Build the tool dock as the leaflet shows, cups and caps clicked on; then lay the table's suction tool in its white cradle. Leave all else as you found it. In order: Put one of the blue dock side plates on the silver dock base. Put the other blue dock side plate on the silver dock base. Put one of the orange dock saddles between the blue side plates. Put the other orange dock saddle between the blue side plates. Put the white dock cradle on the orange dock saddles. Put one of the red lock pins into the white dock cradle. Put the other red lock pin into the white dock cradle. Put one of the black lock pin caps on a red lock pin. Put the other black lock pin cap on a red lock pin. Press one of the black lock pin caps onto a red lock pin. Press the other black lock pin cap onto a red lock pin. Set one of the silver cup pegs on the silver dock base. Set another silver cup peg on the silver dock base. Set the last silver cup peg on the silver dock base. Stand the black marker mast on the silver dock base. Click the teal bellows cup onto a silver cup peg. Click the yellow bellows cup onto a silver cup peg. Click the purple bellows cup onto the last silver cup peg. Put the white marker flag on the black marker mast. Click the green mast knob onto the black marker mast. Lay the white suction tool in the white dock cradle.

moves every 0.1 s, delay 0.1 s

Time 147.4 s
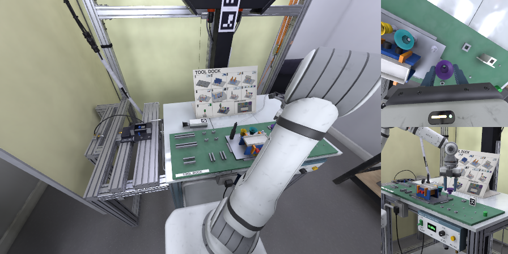C544 R611624372501600500574499567043e559528303

R482500505500494501500
R491505503500496500500
R496506501500497500500
R499504500
R500503500
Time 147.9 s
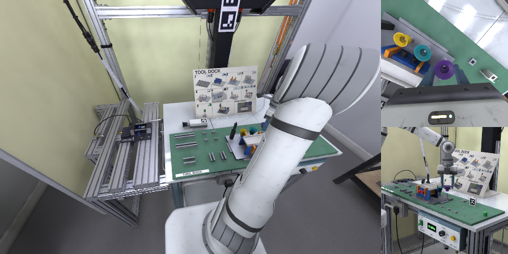C544 R602624374501600500566499575048e555527303

hold
hold
hold
hold
R500502500
R500504501501500499500
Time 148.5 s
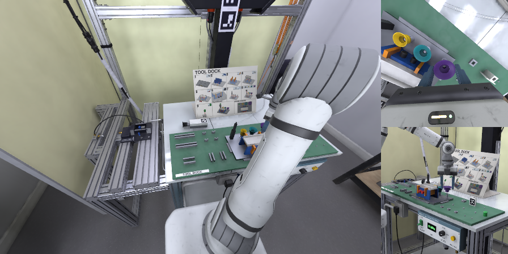C544 R602624374501600500566499575052e555527303

R500505501
R499505500
R500505500
R500506500
R500507500
